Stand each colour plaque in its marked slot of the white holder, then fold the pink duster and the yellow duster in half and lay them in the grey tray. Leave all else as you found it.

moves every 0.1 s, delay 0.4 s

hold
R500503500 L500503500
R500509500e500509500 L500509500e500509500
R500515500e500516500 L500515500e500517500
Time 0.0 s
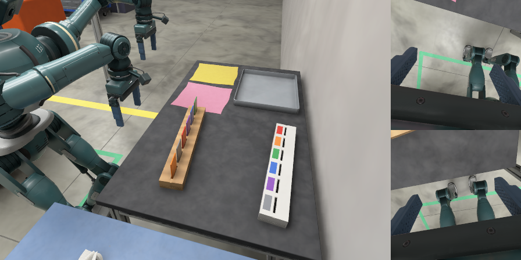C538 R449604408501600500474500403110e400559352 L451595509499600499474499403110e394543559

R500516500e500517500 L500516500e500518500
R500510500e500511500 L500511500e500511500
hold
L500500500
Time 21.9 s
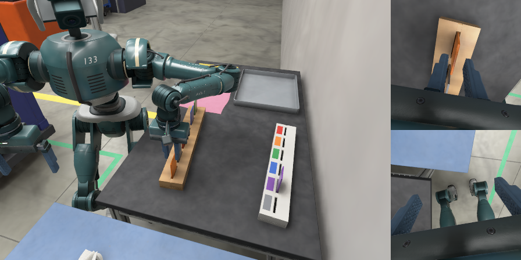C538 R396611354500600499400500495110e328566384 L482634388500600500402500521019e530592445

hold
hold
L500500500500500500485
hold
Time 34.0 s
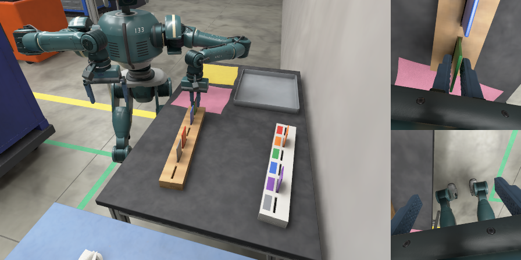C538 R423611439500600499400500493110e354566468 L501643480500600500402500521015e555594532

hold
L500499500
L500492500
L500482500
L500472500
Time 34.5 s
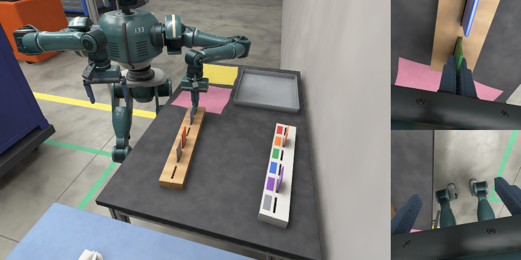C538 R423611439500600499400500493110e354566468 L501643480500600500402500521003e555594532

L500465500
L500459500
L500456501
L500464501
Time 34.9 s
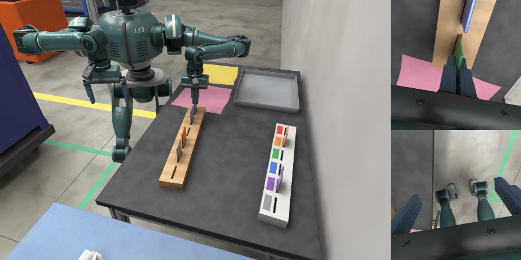C538 R423611439500600499400500493110e354566468 L501638480500600500402500521003e555593531

L500476500
L500488500
L500496500
hold
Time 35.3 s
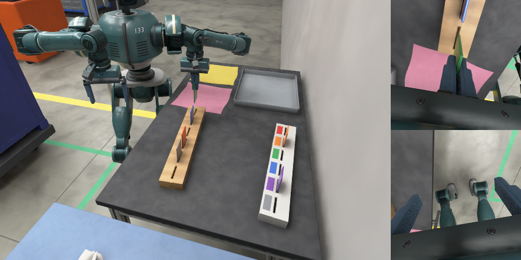C538 R423611439500600499400500493110e354566468 L501620480500600500402500521003e554590528

hold
hold
hold
hold
L500501499
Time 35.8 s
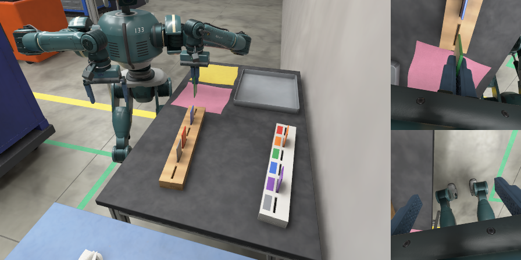C538 R423611439500600499400500493110e354566468 L501615480500600500402500521003e554589525

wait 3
B504499500
B513495500
B525490500
B537485500
B547481500
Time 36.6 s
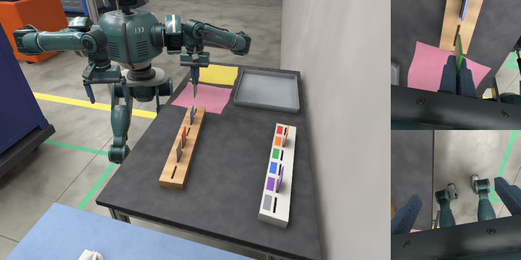C538 R423611439500600499400500493110e354566468 L501615480500600500402500521003e553589525

B553479500
B556478500
B555478500
B551480500
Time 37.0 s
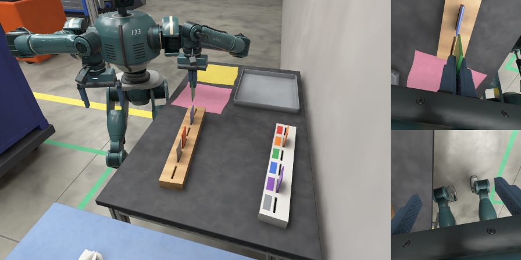C538 R420611429500600499400500493110e351566457 L498615470500600500402500521003e550589515

B543483500
B533487500
B520492500
B508497500
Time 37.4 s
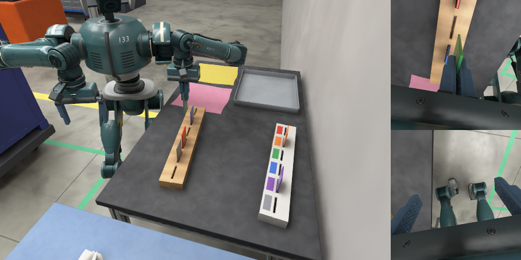C538 R412611404500600500400500493110e343566433 L490615445500600501402500521003e542589490

hold
hold
hold
hold
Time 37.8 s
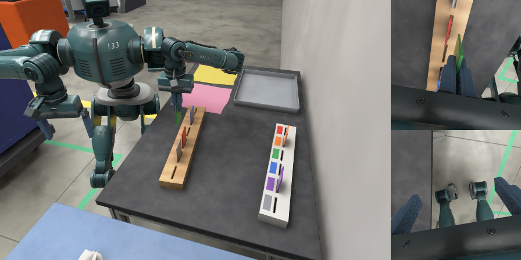C538 R407611388501600500400501493110e338566417 L485615429500600501402500521003e538589474

hold
hold
L510500498
L522500495500501500500e506493517
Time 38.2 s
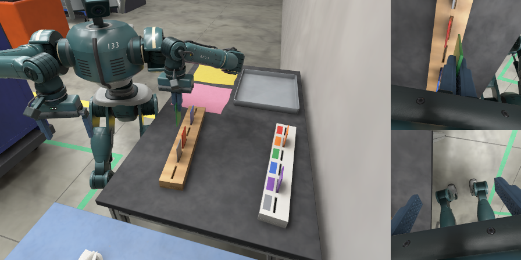C538 R407611389500600499400500493110e338566417 L485615429500600500402500521003e538589475

L535500492500502500500e507491523
L545499490500502500500
L550499489500502500500
L551500489500503500500
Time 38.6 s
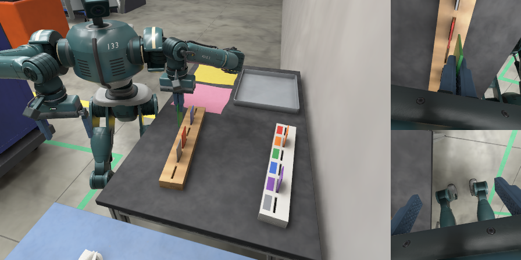C538 R407611388500600499400500493110e338566417 L488615429500600501402500521003e538589476

L551500489
L551500489499502499500
L550500489499503499500
L551499488500503500500
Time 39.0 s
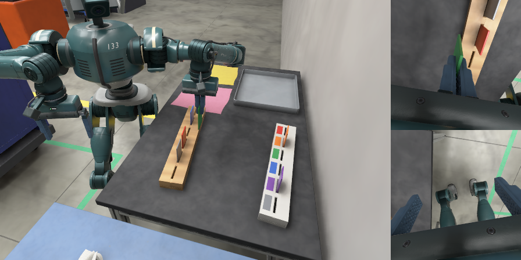C538 R407611388500600499400500493110e338566417 L508615424500600501403499524003e540586485

L550499488500503500500
L550500488
L550500488499502499500
L550499487499503499500
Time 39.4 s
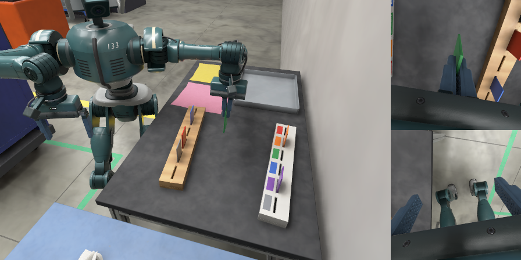C538 R407611388500600499400500493110e338566417 L530615419500600500404499528003e541586489

L551499487499503499500
L550500487500502499500
L544503489500502499500
L538507489500503499500
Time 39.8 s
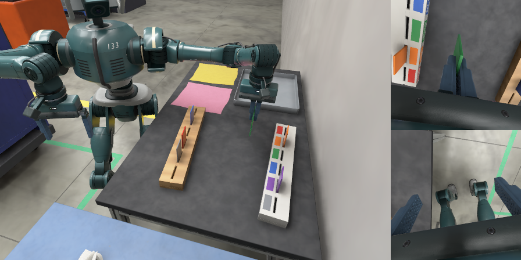C538 R407611388500600499400500493110e338566417 L553615414499600500405499532003e540587484

L531516491
L519533494
L510540496
L504533498e502511504
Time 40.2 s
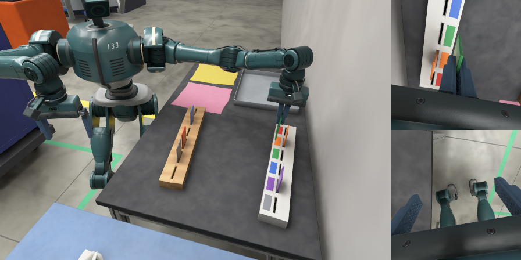C538 R407611388500600499400500493110e338566417 L573616410499600500406499535003e537585472

L500520498
L499509499
hold
hold
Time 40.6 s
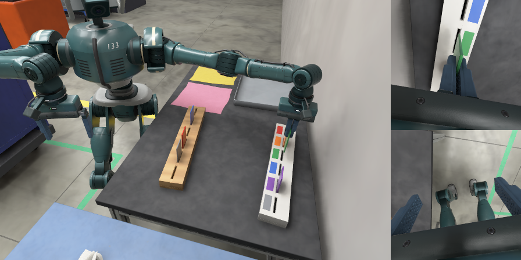C538 R407611388500600499400500493110e338566417 L581630408499600501407499537003e533586464

hold
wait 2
L500499501
hold
hold
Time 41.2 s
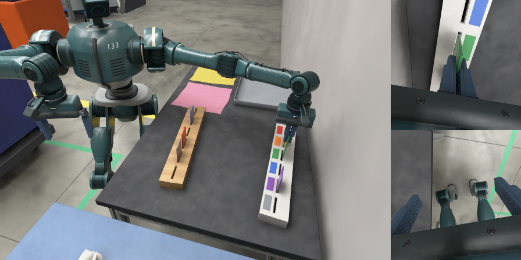C538 R407611388500600499400500493110e338566417 L581634407500600500407500536003e534588465

hold
L499505500
L499510501500500499500
L500511501
L500511501
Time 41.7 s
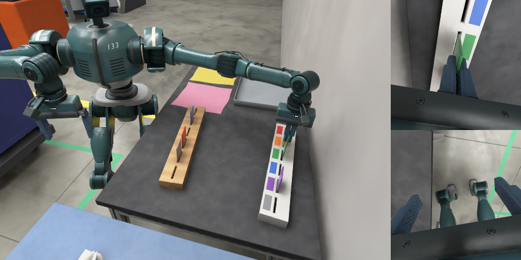C538 R407611388500600499400500493110e338566417 L581634408500600500407500536003e534588466

L500511500
L500512500
L500512499
L500510500
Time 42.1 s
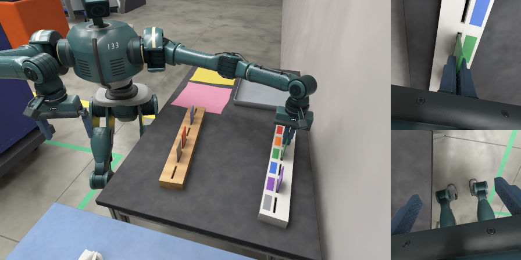C538 R407611388500600499400500493110e338566417 L580637408501600500407500536003e535590467

L500506500
L500503500500500500515
hold
L500500500
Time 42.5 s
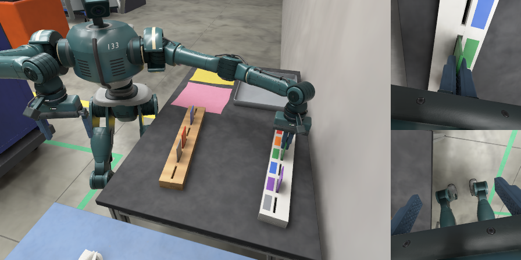C538 R407611388500600499400500493110e338566417 L580643408500600500407500536003e535592468

hold
hold
hold
hold
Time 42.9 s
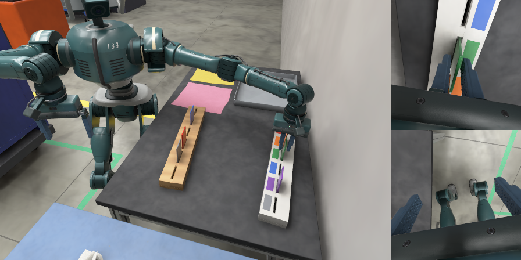C538 R407611388500600499400500493110e338566417 L580644408500600500407500536018e535593468

hold
hold
L500490500500500500503
L500479500500500500509
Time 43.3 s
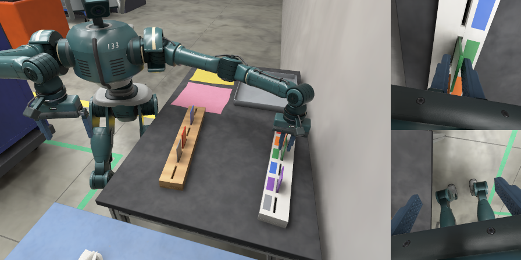C538 R407611388500600499400500493110e338566417 L580644408500600500407500536018e535593468

L498466501
L494460502
L480470504500499500500
L466486506500498500500
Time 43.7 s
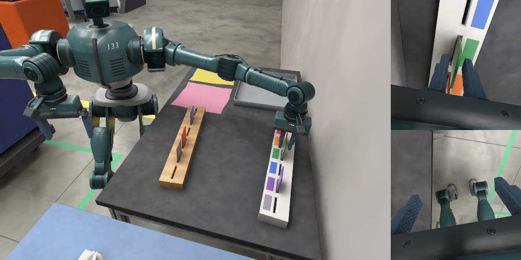C538 R407611388500600499400500493110e338566417 L580641408500600500407500536025e535592468

L458496509500498500500
L452500509500497501500e509500532
L449502510501497501500e506498528
L449503510501497501500e505496522
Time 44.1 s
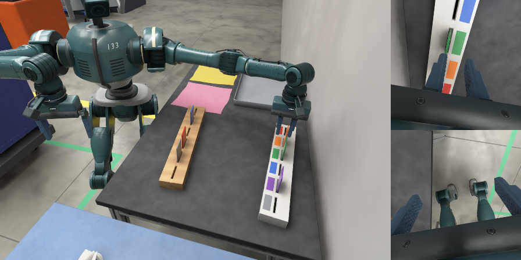C538 R407611388500600499400500493110e338566417 L574627409501600500407501536027e536588471

L450503509500497501500e502498517
L450502509500497501500
L449503510
L449502509500497501500
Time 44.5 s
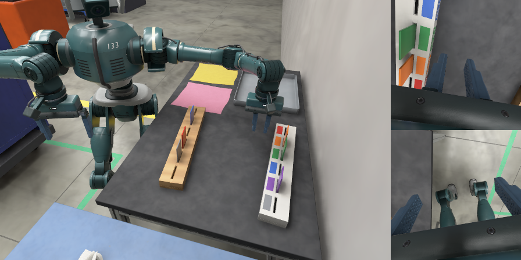C538 R407611388500600500400500493110e338566417 L554627413501600500405501532027e540589484

L449502509500497501500
L449502509500497501500
L450502509500497501500
L450502509501497501500
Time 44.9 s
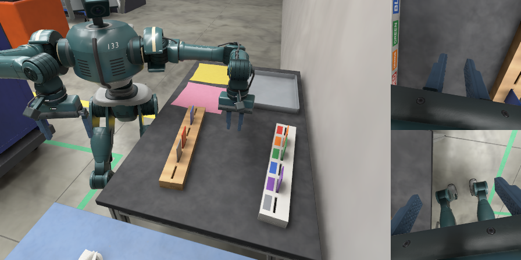C538 R407611388500600500400500493110e338566417 L532627417502600500404502528027e541588490

L450504509501498501500
L452507508500498501500
L461508507e497503485
L473508505
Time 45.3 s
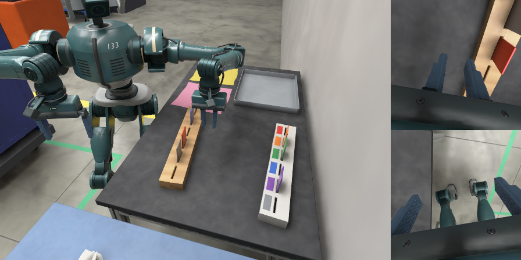C538 R407611388500600499400500493110e338566417 L510627421501600499403502523027e541589489

L485505503
hold
hold
L501507498500500501496
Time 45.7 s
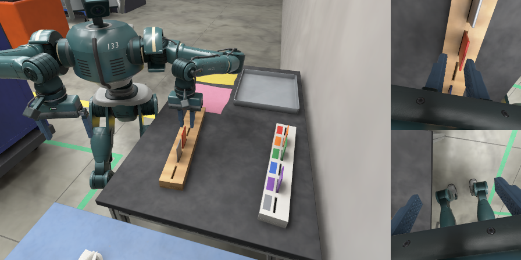C538 R407611388500600499400500493110e338566417 L492630425501600500402501521027e539591481

L501514497501500501491
L501520498
L500522499500500500497
L500520500
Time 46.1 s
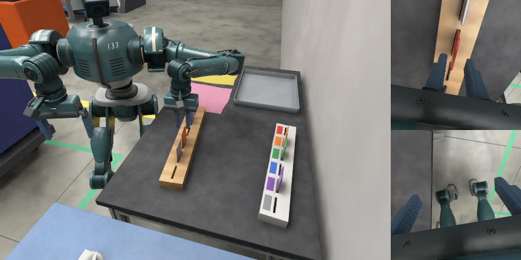C538 R407611388500600499400500493110e338566417 L489631425500600500402500521027e539592480

L500516500
L500509500
hold
hold
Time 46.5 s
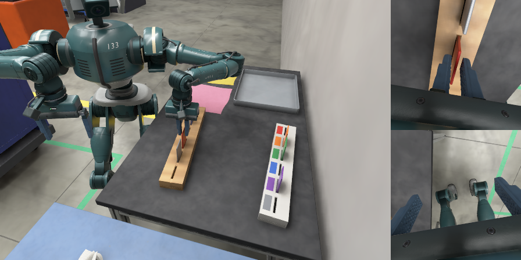C538 R407611388500600499400500493110e338566417 L489640425500600501402500521015e539593480

L500500500500500500485
hold
hold
hold
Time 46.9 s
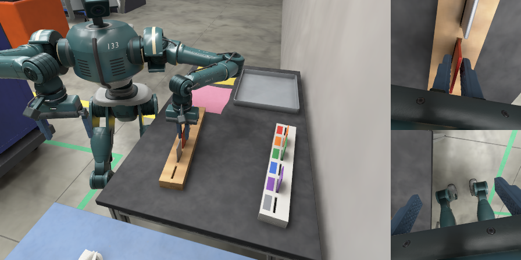C538 R407611388500600499400500493110e338566417 L490643425500600501402500521015e539594481

L500498500
L500491500
L500481500
L500471500
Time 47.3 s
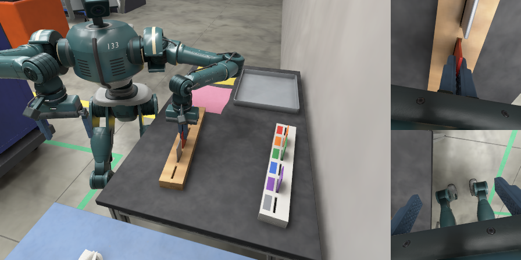C538 R407611388500600499400500493110e338566417 L490643425500600501402500521003e539594481

L501464501
L505458501
L512456502
L527468505500501500500
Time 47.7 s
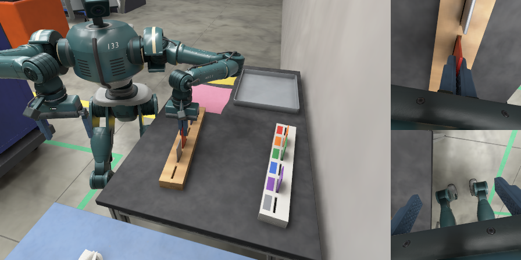C538 R407611388500600499400500493110e338566417 L490638425500600500402500521003e539594480

L541483508500502500500
L549494510500502500500
L550499509500502500500
L550500509500502500500
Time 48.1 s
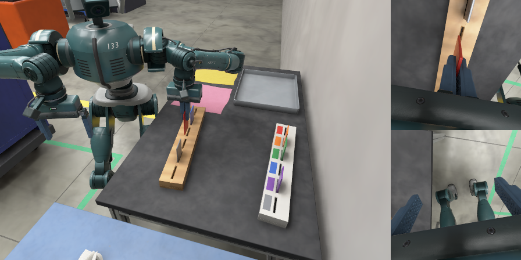C538 R407611388500600499400500493110e338566417 L494620425500600500402500521003e539590479

L550501509500502500500
L551501509500502500500
L551500509500503499500
L551500509500503499500
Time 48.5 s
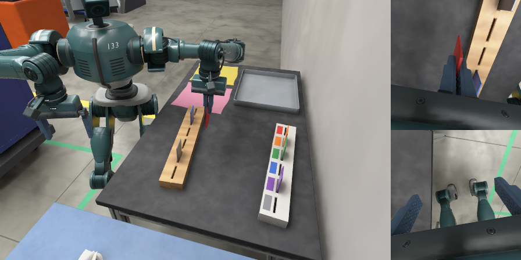C538 R407611388500600499400500493110e338566417 L515617429499600500403499524003e542586494

L550500509
L550500509500502500500
L551500509500503499500
L551500509500503499500
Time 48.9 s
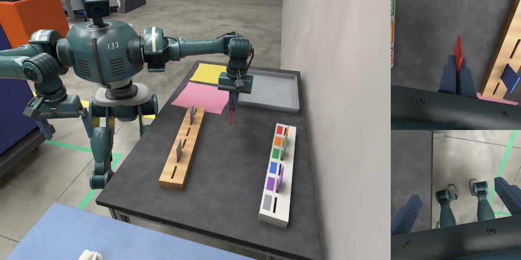C538 R407611388500600499400500493110e338566417 L537617433499600500404499528003e542582505

L550500508
L550501508500502499500
L550501508500503499500
L549504507
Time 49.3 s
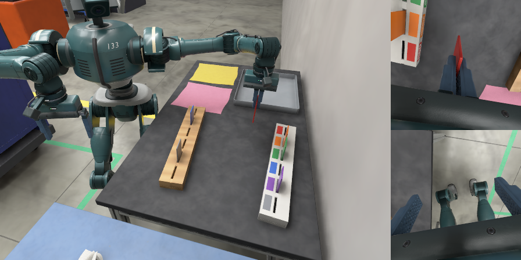C538 R407611388500600499400500493110e338566417 L560617437499600500405499532003e541581507

L545511506500502499500
L531527504500502499500
L516539501
L507536500
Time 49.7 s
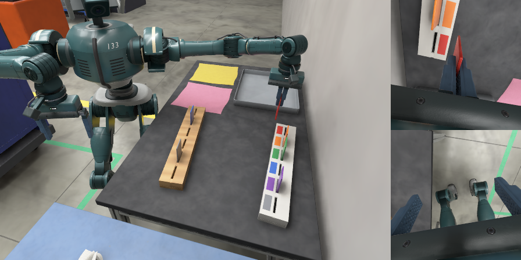C538 R407611388500600499400500493110e338566417 L582618441499600500406499535003e542583502

L502525499
L499513499
hold
hold
